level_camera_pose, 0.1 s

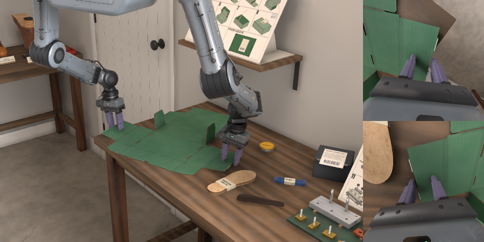R 175 832 1477, -11 99 7, -84 -13 52, 40. L -277 832 1761, 12 99 -7, -84 14 53, 40. Base. Camera 850, 0 42 91, 100 0 0
R544708619489599507416487552040 L431708690512599493416514553040 B500500500

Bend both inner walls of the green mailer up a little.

R542706620 L432707689
